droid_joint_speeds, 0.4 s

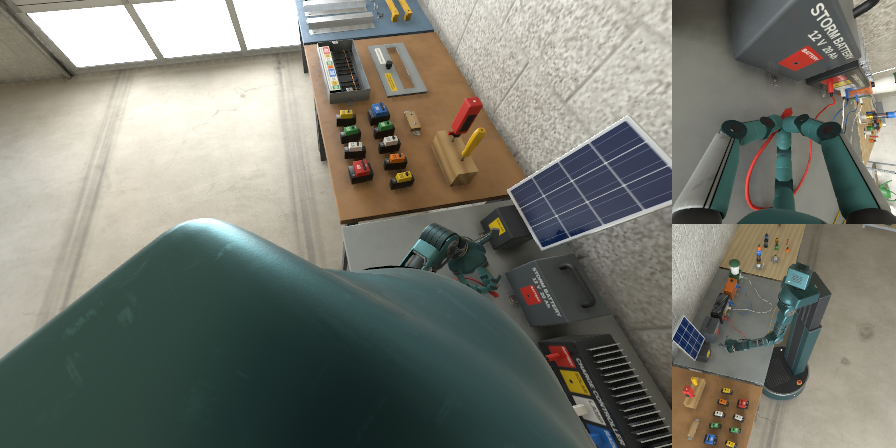R joints -1 2 109 -30 -74 131, 447 -169 51, 1 -85 -53, -86 -28 43, 2, tips 0 -11 152, 6 3 150, -10 6 151. Torso joints 646. Base. Head 41 64. Camera 77 41 720, 33 29 -90, 66 -75 0

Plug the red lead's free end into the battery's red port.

[0.48, -0.34, 0.46, 0.92, 0.22, -1.22, 1.00, 0.000, 0.000, 0.000, 0.000, 0.000, 0.000, 0.000, 0.000, 0.000, 0.000, 0.000, 0.000, 0.000, 0.00, 0.00]
